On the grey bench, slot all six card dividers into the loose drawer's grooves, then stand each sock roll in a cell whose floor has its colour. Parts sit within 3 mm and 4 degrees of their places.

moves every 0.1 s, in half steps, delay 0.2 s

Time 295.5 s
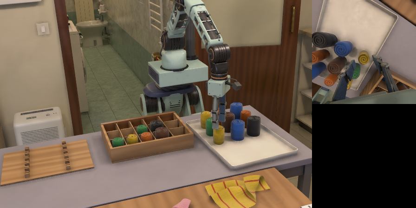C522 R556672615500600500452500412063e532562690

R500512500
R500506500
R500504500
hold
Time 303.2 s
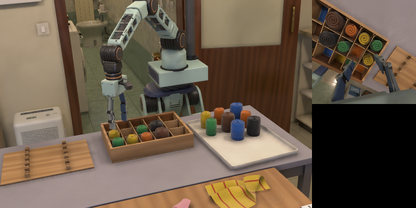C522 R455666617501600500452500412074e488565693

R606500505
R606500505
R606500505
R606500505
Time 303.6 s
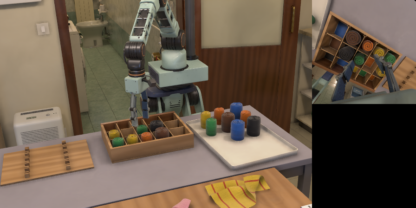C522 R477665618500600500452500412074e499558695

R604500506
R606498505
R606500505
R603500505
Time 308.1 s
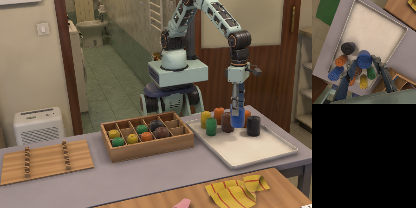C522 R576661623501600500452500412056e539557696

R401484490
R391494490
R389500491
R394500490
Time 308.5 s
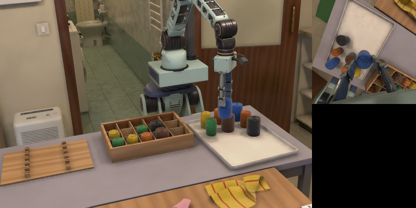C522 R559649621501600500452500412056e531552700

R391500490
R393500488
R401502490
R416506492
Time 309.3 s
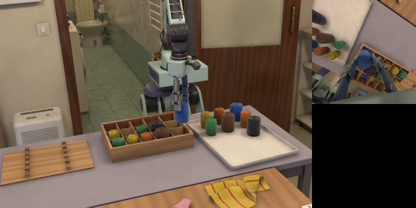C522 R517650618501600500452501412056e515551700

R500506500
hold
R500502500
hold
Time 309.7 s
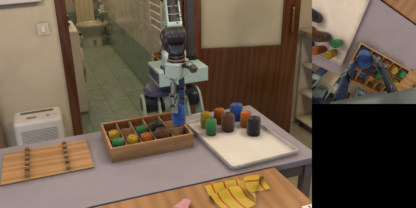C522 R515653617501600500452500412056e514552699

R500500500
hold
R500502500
R500514500
R499530498
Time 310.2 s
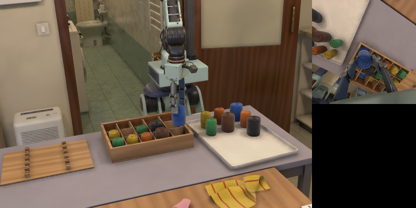C522 R515653617501600500452500412056e514552699

R499550498
R500566500
R500568500
R500562500
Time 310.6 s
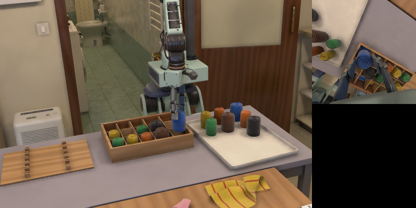C522 R515661617501600500452501412056e514554696

R500546500
R500532500
R501518502
R501512502
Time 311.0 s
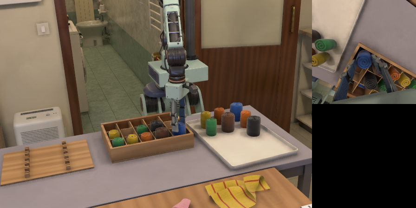C522 R515673617501600500452500412056e514558692

R500506500
R500504500
hold
hold
R500500500
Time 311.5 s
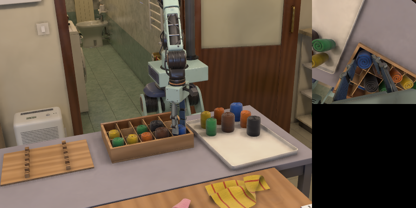C522 R515676617501600500452500412056e514559691

hold
hold
hold
R500500500500500500511
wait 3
R500496500
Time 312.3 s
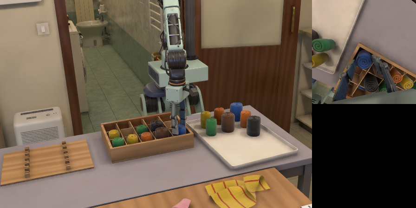C522 R515676617501600500452500412063e514559691

R500484500
R504470500500500500506
R516456502
R537454505
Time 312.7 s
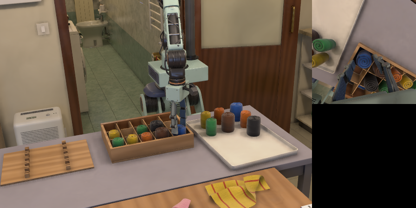C522 R515674617501600500452500412068e514558691

R566466510
R588484515
R602494518
R605498518
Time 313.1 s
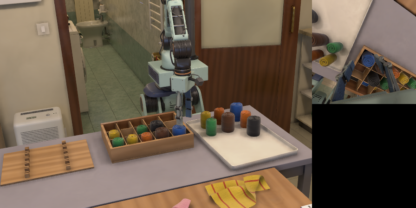C522 R523665618501600500452500412074e517555695

R605500518
R602502518
R604500516
R605500518
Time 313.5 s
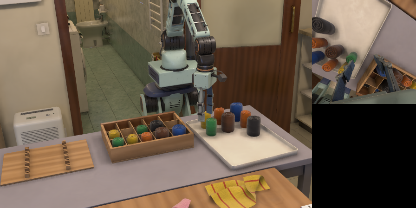C522 R543665622500600500452500412074e527554697

R605502518
R605502518
R602500518
R597502518
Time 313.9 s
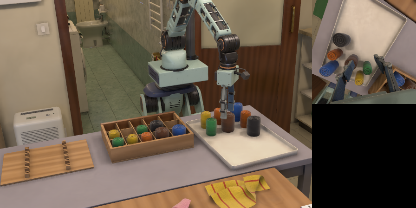C522 R568665626500600500452500412074e537556697

R584504515
R564508511
R539512506
R521514503
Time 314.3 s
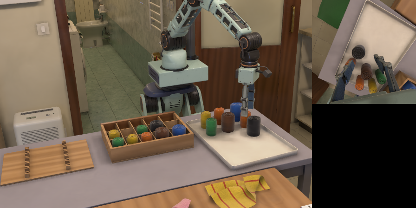C522 R589665630500600500452500412074e546560697

R507512500
R503508501
R500506500500500500500
R500504500
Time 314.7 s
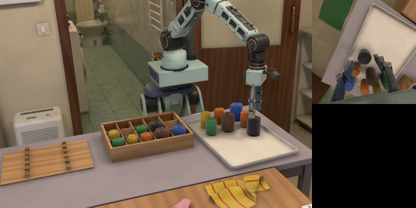C522 R595668630500600500452500412074e550562696

hold
hold
R496512498
R495522496
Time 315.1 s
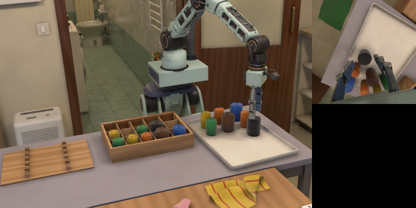C522 R595669630500600500452500412074e550562696

R496526498
R498524501
R498516501
R500510500
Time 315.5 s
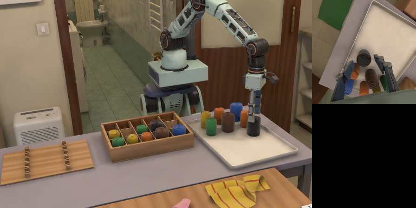C522 R594673630500600500452500412074e550564694

R500506500
R500504500
R500502500
R500500500500500500478
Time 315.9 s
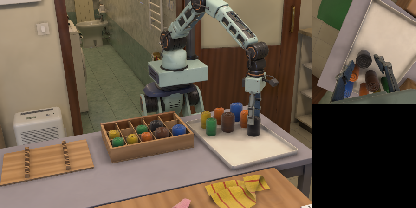C522 R594675630500600500452500412074e550565694

hold
hold
hold
hold
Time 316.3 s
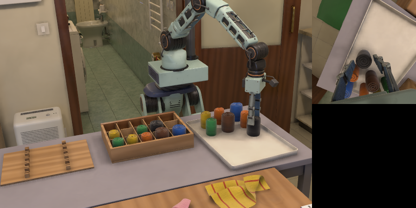C522 R594675630500600500452500412069e551565694

hold
R500498500
R500488500
R502470499
R502442499
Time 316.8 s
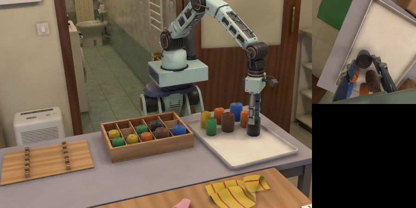C522 R594675630500600500452500412057e550565694

R498420501
R489414502
R477420505
R451438513
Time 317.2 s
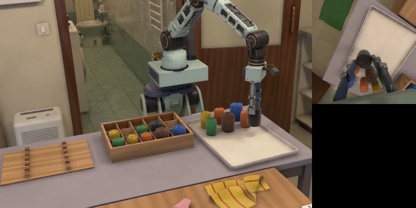C522 R594661630500600500452500412057e549560697

R424460518
R407480522
R398494523
R396500524
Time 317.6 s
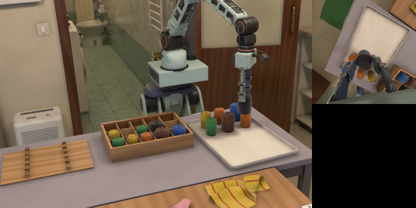C522 R582650633501600499452500412057e541552703

R396500524
R398498526
R396498527
R398498526
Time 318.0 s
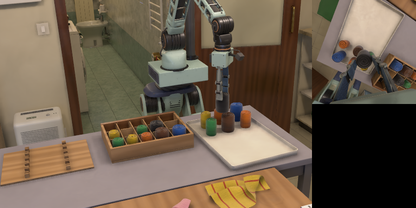C522 R559650638501600500452500412057e531544711

R396500524
R396500524
R396500524
R398498526
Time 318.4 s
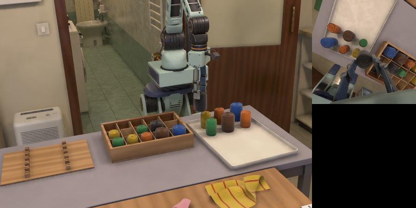C522 R537650644501600500452500412057e523539719

R401498524
R411502521
R425506517
R450508511
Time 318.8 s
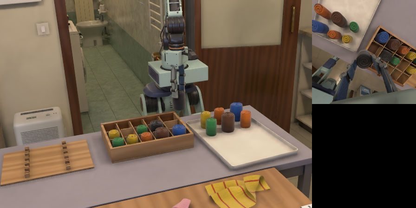C522 R517650649501600500452500412057e517536725

R472512508
R488512503
R497508499
R500506500
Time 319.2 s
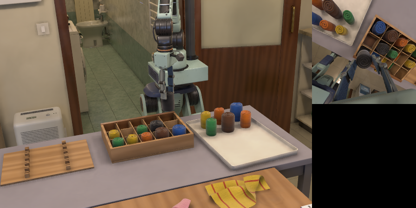C522 R506652652501600500452500412057e514536726

R500504500
R500502500
hold
hold
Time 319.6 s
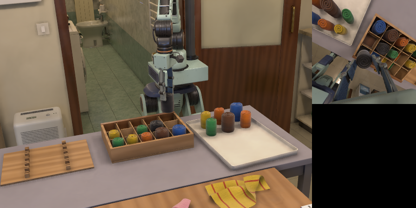C522 R505653652500600500452500412057e514536725

R501514502
R501530502
R503550501
R503566501
R500568500501500502500
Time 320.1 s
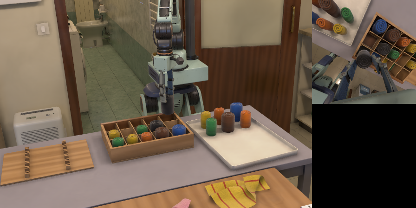C522 R505656652500600500452500412057e514537724

R500560500
R500546500
R500532500
R498518501
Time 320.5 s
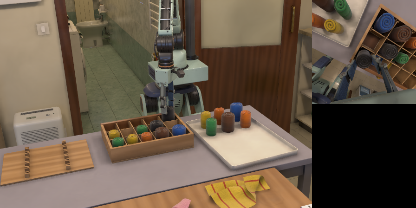C522 R505670652500600501452501412057e513541715

R498510501
R500506500
R500506500
hold
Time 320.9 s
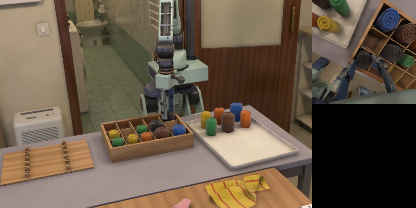C522 R505675652500600501452500412057e513543712

hold
R500500500
hold
hold
hold
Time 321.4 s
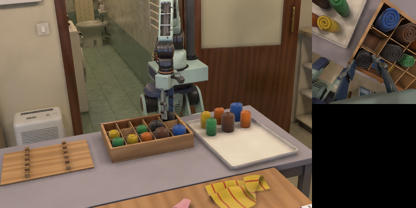C522 R505675652500600501452500412057e512543712

R500500500500500500511
hold
hold
hold
R500496500
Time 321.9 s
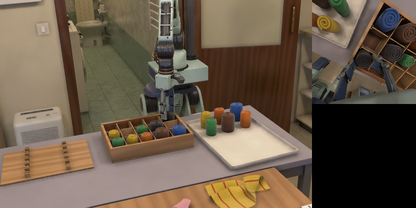C522 R505675652500600501452500412065e513543712

R502486499
R506472498500500500495
R516456495
R535452484
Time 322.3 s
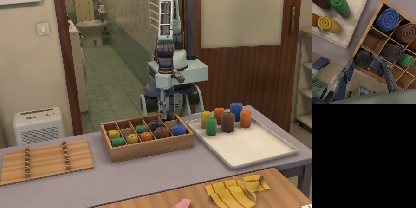C522 R505674652500600501452500412068e513542713

R564466473
R589482464
R598494460
R600500459499500498500
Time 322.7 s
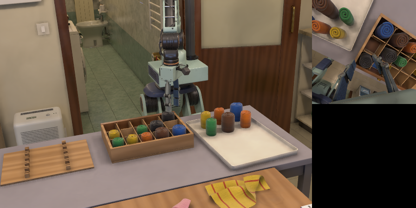C522 R513665649500600500452500412063e516540716

R599502462
R596502464
R585504466
R564510473
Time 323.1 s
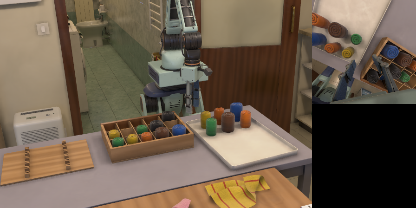C522 R534664640500600501452500412063e523544710

R540514484
R523514492
R509512496
R502508499
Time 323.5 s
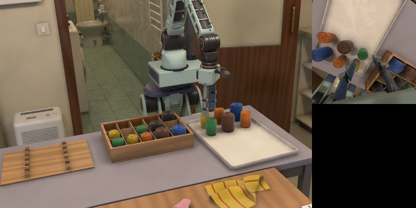C522 R549666635500600501452500412063e529548704

R497506499
hold
R500502500
hold
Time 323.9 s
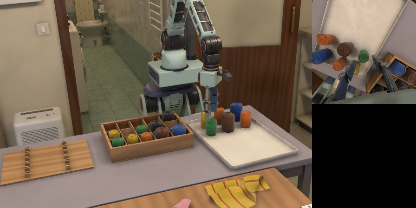C522 R550668634500600500452500412063e529549703

hold
hold
R501512502
R502522503
R504528502
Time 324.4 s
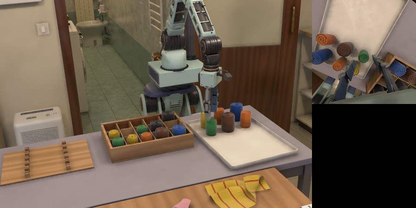C522 R550669634500600500452500412063e529549703

R500524500
R500518500
R500510500498500501500
R500506500
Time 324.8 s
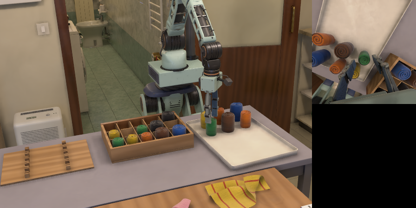C522 R550674634500600500452500412063e530551701

hold
hold
R500500500500500500478
hold
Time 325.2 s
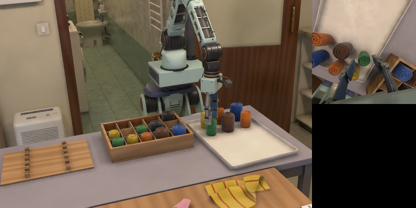C522 R550675634500600500452499412063e531551700

hold
hold
R500498500
R500486500
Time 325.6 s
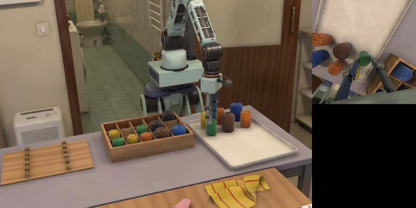C522 R550675634500600500452499412046e531551700

R500470500
R500444500
R500422500
R490412499
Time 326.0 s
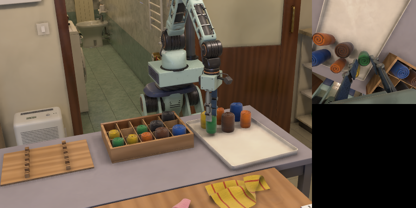C522 R550672634500600500452499412046e530550702

R474420500
R446442501502500499500
R421462503
R402482504
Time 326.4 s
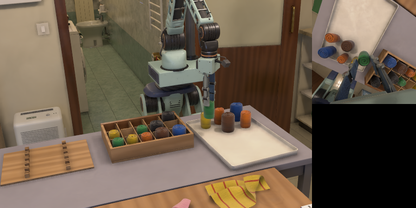C522 R547653635500600499452499412046e527545710

R395496504
R392500503
R395500504
R395500504
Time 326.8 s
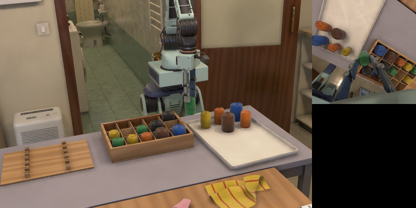C522 R528650635500600500452500412046e520542714

R393500505
R391500504
R395502504
R395502504
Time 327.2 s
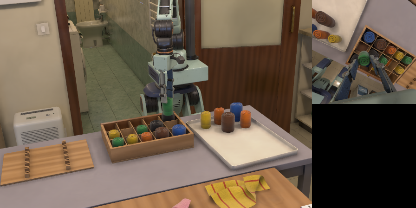C522 R502650636501600500452500412046e513541714

R391500504
R396498505
R396500505
R407504503
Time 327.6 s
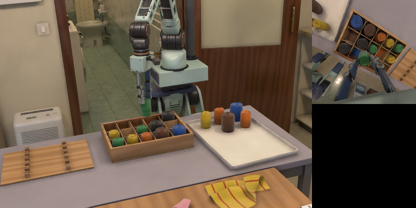C522 R479650637501600500452500412046e505543713

R421506503
R447510503
R472512501
R487510499
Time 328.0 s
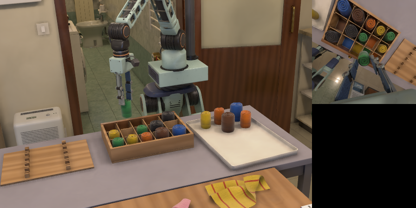C522 R460651638501600500452500412046e497546710

R497508499
R500506500
R500504500
R500502500
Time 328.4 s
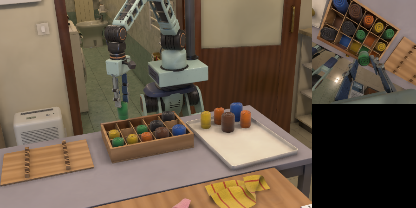C522 R458653638500600500452500412046e495548709

hold
hold
R500514500
R503530501
R503550501499500498500
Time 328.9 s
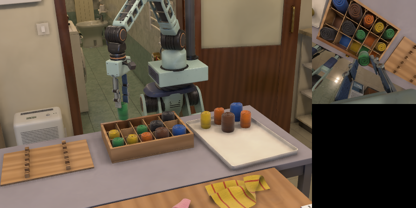C522 R458653638500600500452500412046e495548709

R501564502
R498568501
R500560500
R503546501
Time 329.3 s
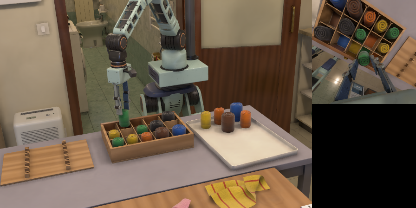C522 R458661638501600500452500412046e493551705

R500530500
R500518500
R500512500
R500506500
